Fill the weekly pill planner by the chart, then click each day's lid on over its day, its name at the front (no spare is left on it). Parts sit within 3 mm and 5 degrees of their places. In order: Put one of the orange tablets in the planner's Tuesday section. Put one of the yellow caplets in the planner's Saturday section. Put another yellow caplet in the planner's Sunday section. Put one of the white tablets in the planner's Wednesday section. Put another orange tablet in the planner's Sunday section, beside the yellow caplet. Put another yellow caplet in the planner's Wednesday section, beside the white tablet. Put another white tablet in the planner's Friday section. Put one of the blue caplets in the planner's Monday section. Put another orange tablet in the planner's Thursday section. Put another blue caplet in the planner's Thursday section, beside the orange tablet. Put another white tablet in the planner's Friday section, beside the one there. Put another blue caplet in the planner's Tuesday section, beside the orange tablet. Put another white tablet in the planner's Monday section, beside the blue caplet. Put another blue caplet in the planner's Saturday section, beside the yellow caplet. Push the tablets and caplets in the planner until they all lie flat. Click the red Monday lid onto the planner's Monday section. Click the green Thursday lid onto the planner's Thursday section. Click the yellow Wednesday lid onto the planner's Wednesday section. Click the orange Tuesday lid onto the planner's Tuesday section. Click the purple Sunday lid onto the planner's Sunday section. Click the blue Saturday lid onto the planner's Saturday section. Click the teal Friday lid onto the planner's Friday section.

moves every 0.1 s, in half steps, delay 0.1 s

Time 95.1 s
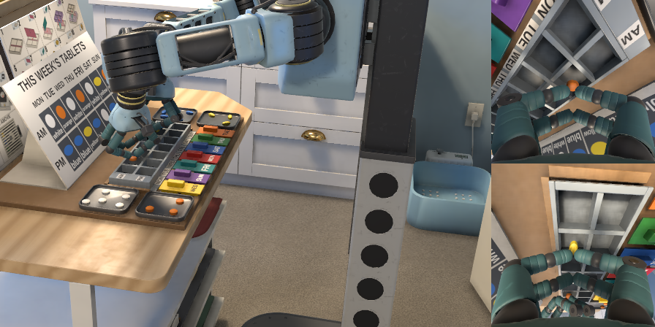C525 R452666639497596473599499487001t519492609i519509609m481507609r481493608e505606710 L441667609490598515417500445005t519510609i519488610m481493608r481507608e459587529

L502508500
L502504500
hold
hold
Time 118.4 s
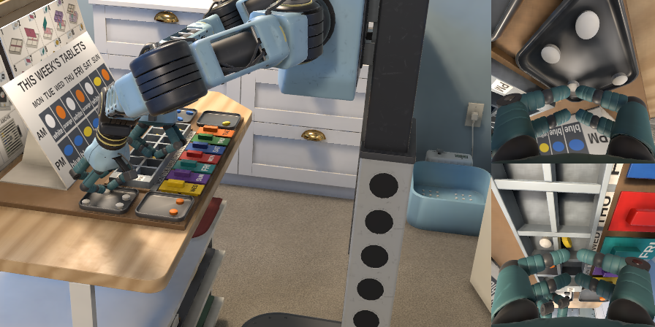C525 R456668606496596473599500485009t519488610i519513610m481511609r481488609e493611689 L431670578474592529425500434005t519510610i519489609m481490609r481510609e476584501

R500470522500514500500 Lt500500499i500500499m500505500r500495500
R500472545500524500500 Lt500499499i500502499m500500499r500499500
R498478569500536500500i500500499m500501500 Lt500498499i500503498m500500499r500500499
R497488598500552500500r500499500
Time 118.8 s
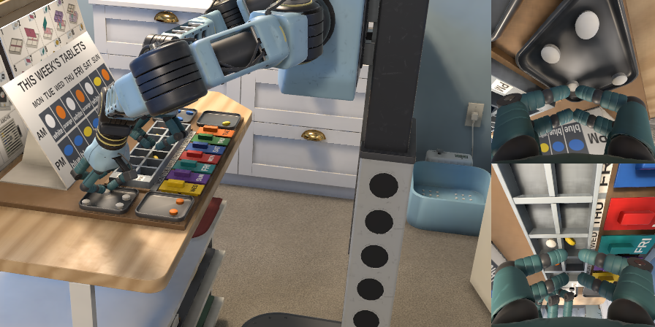C525 R456664610493596473597500477012t519486610i519514610m481514609r481486609e494610692 L431670578475592529425500434005t519510609i519489610m481493609r481507609e476584501

R498494622500566500500 Lm500501499
R497498643500578500500 L502492502
R498500659500586500500 L501484504
R500500667500590498500e586476594 L499470508e498484500
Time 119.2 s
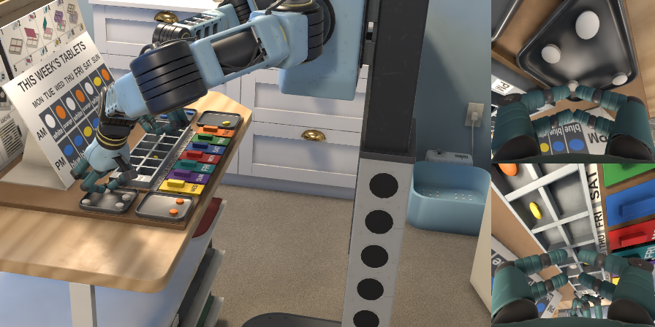C525 R455663629484596477584500445012t519486610i519514609m481514609r481486609e502609705 L431670578475592529425500434005t519510610i519489610m481493609r481508608e476584501

R501500671502592498500 L497458515
R503500672502590498500 L487458539498502498500
R502500670502590500500 L478464567495504497500
R505500662502584500500 L479476606493506493500
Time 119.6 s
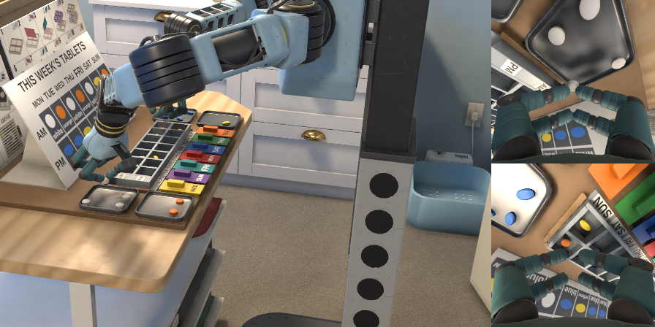C525 R454663656476596487548500412012t519486610i519514609m481514609r481486609e516605719 L430664581475592529424500434005t519510610i519489610m481493609r481508608e475582501

R505500650500578500500 L489488638490508492500e415496625
R507504629502564500500 L509496659488508492500e417498647
R507510606502550500500 L523498671488510492500
R506514578502534500500 L533498673488508492500
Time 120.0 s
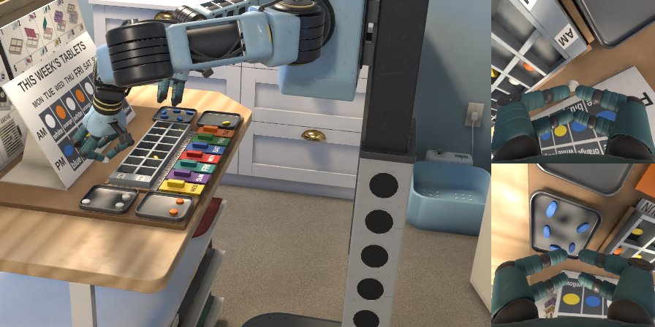C525 R455663679473596497509500400012t519486610i519514609m481514609r481486609e528601727 L428663602480595525422500438005t519510610i519489610m481493609r481508608e463581518

R505514552 L539500672488510492500
R503512530500510500500 L547500660490508492500
L556500642491508494500
L568502606493506495500
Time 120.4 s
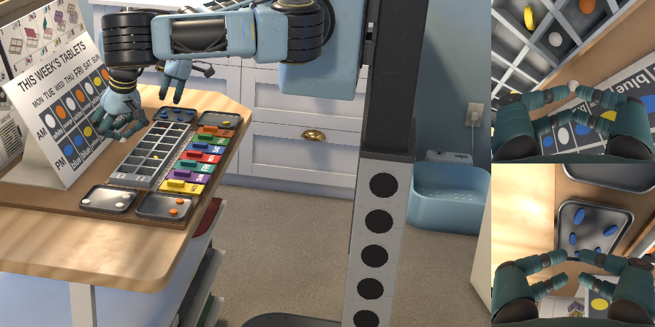C525 R455665687473596500497500400012t519486610i519514609m481514609r481486609e533599729 L434663628486597519419500441005t519510610i519489610m481493609r481508608e456583543

L576504570493506497500e505502574
L570510536
L554512517
L534510506500502498500
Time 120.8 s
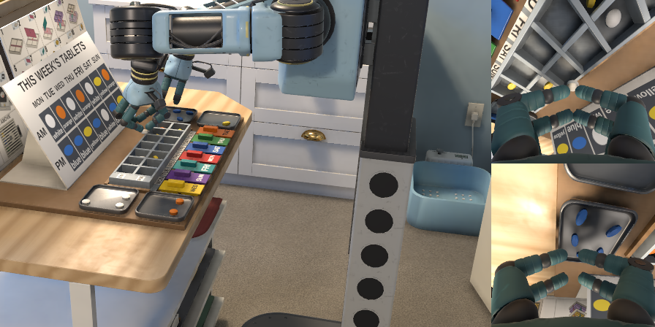C525 R455666688473596500497500400012t519486610i519514609m481514609r481486609e533599729 L445664639488598515417499444005t519510610i519489610m481493609r481508608e456584558

hold
hold
R502498498
hold
hold
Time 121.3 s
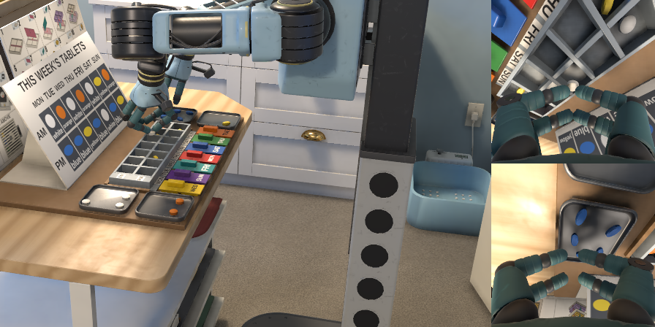C525 R455666688473596500497500400012t519486610i519514609m481514609r481486609e533599729 L448665640489598515417500444005t519510610i519489610m481493609r481508608e456585559

hold
hold
R501498494 L501500496
L501500494
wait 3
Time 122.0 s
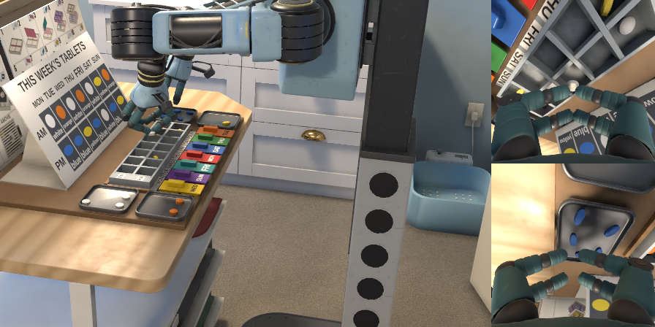C525 R455666687473596501497500400012t519486610i519514609m481514609r481486609e533599729 L448665640489598515417500444005t519510610i519489610m481493609r481508608e456585559

hold
R500508498502500502500t500498499i500502500m500502500r500498500 L500506498
R500518498 L500514500
R499526496 L500518500
R500526498 L500518500
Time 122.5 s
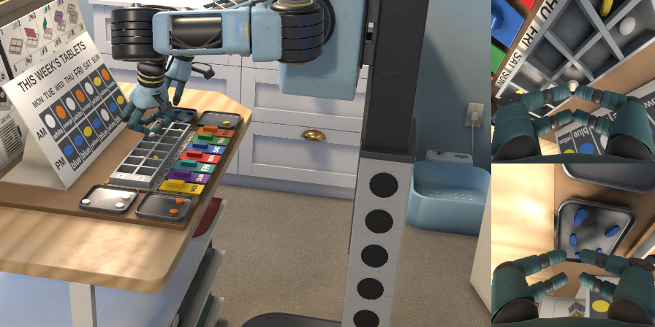C525 R455667687473596501497500400014t519485609i519515609m481516609r481484609e533599728 L448666640489598515417500444005t519510610i519489610m481493609r481508608e456585559

R500522498 L500512498
R502516498 L502508498
R502510498
hold
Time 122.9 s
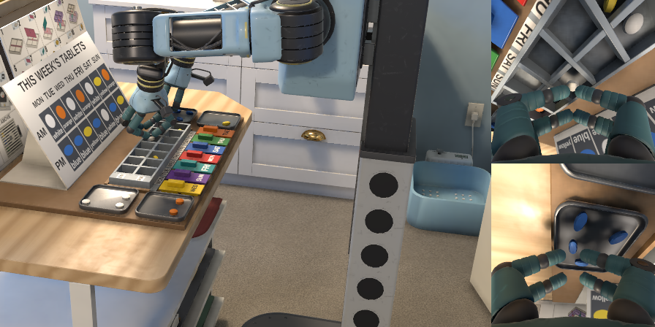C525 R455671687473596501497501400016t519484609i519516609m481516609r481484609e532601728 L447668640489598515417500444005t519510610i519489610m481493609r481508608e456586560

L502500498
hold
hold
Rt500505500i500495500m500495500r500505500 Lt500499499i500501499
R502498500 Lt500499500i500499500
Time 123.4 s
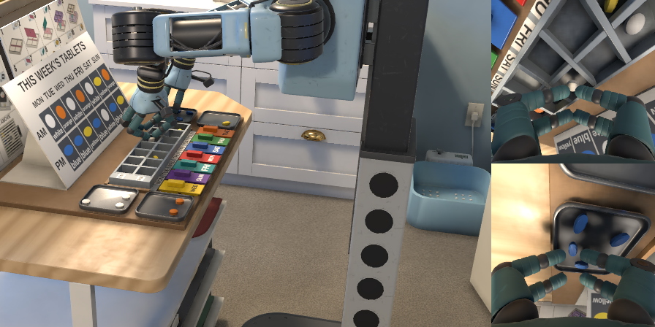C525 R455671687472596501497501400015t519484609i519516609m481516609r481484609e532601728 L447669640489598515417500444005t519510610i519488610m481493609r481508608e456587560

Rt500505500i500495500m500495500 L500500500t500502500i500498500m500498500r500502500
Rt500505500i500495500m500495500r500505500 L500498500t500505500i500496500m500495500r500505500
Rt500505500i500495500m500495500r500505500 L502492498i500497500m500494500r500506500
Rt500505500i500495500m500495500r500505500 L503484493i500499499m500495500
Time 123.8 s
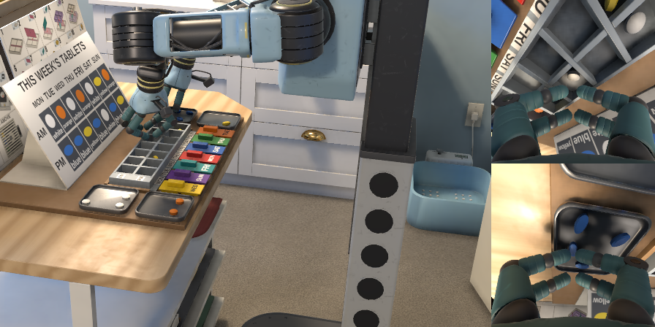C525 R455671687472596501497501400003t519491609i519510609m481510609r481490609e532601728 L447669640489598515417500444011t519513610i519486610m481490609r481510608e457587560

Rt500499500i500501500m500495500r500505500 L505474485
Rt500501499i500498499m500499499r500500499 L509468470502502500500r500501501
Ri500498498r500500499 L517470438504506501500r500501501
Rt500502499i500497498m500499498 L525478404507510503500
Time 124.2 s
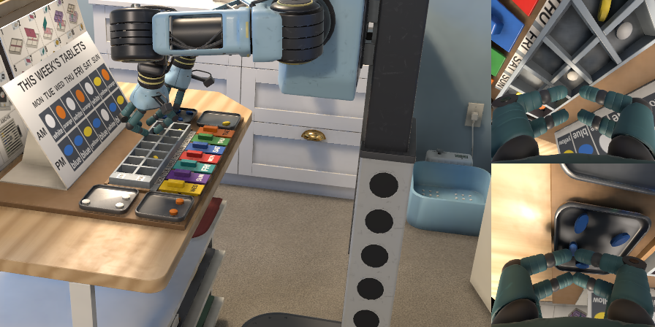C525 R455671687473596501497500400001t519492609i519509609m481507609r481493609e532601728 L448665637489598516417500445013t519515610i519486609m481486609r481514609e456585558

L535488370509512504500e504472365
R502498498 L543492344509514506500t500500499
R502492498 L548496329511516506500
R501484496500498502500 L553496322511518506500
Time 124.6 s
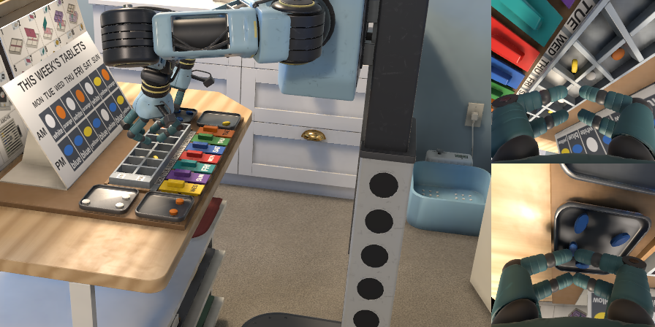C525 R455671687473596501497500400001t519492609i519509609m481507609r481492608e532601728 L453663618487597522413500450013t519515609i519486609m481486609r481514609e456581539

R504468491500496502500 L553496320511518504500e596490304
R509456484500492500500 L555496321513518504500e636504307
R523454461500484500500 L556496325513518504500e677518313
R541462436500472500500 L554498330513516504500e713522331
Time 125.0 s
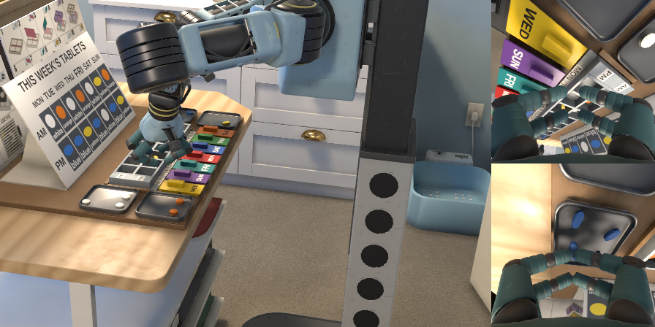C525 R455667686472596501499500400001t519492609i519509609m481507609r481492608e533600728 L460662590487595529409500459013t519515609i519486609m481486609r481514609e469579508

R562476403500460500500 L547502345511514504500
R576486379500448500500 L539508367509512503500
R574494357500442500500e466524482 L529514403
R563498342498438498500 L521518435502506502500
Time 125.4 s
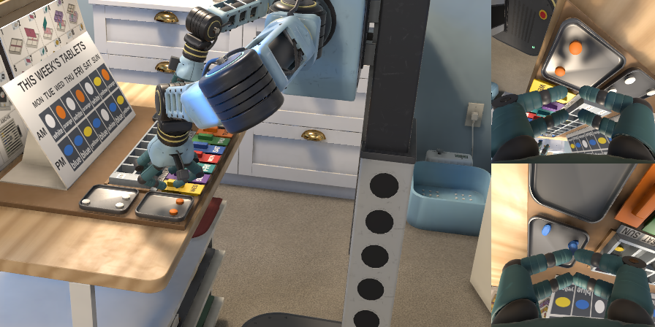C525 R465663671472596495521501402001t519492609i519509609m481507609r481492608e533600728 L467663567487592536406501466013t519515609i519486609m481486609r481514609e502582485

R537500333498436498500 L514516463
R511500327498436498500
R492498325500434500500
R484498322500434500500e378542390
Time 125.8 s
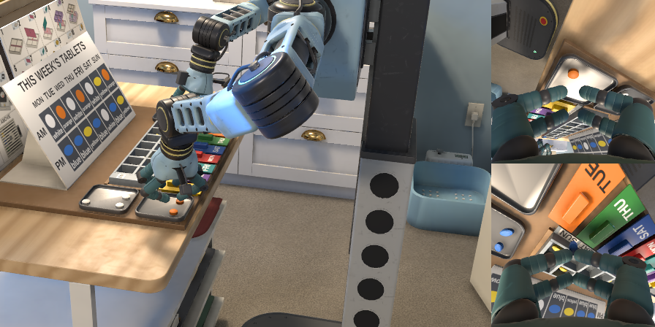C525 R470663645476596486552500415001t519492609i519509609m481507609r481492608e522607721 L469665561488592537405500468013t519515609i519486609m481486609r481514609e513582482

R480496323500434500500e382530379
R480498321498434500500e391518369 L502498500e494494501
R480498323498434500500
R476496325498434500500
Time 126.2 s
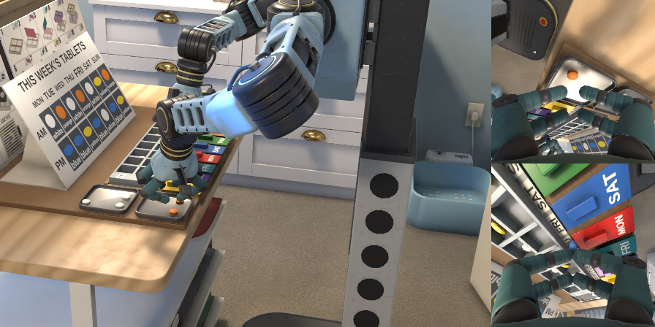C525 R466663617483596479579500439001t519492609i519509609m481507609r481492608e503613703 L469665560487592537405500468013t519515609i519486609m481486609r481514609e513582482

R471496341498438500500
R462496360498444500500
R449500399496454503500
R438502436496462503500
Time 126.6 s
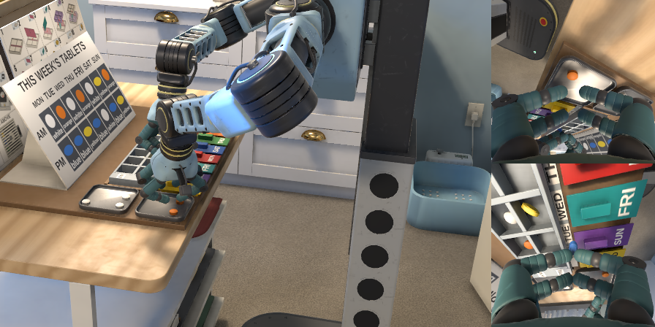C525 R462663592492596475595499468001t519492609i519509609m481507609r481492608e491613681 L469665560487592537405500468013t519515609i519486609m481486609r481514609e513581482

R441506468496474503500
R452508484496484503500
R471508495
hold
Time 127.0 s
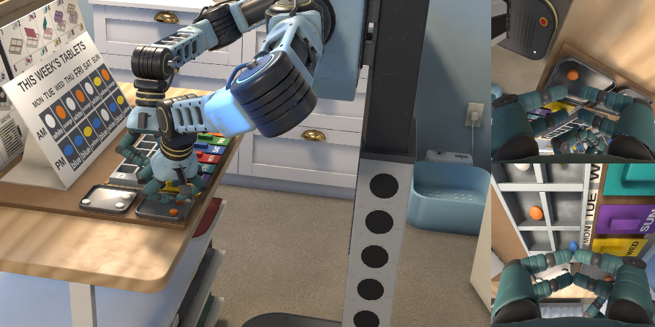C525 R453664586495596473598500482001t519492609i519509609m481507609r481492608e488610671 L469665560488592537405500468013t519515609i519486609m481486609r481514609e513581482

hold
R498500502500500500500
hold
hold
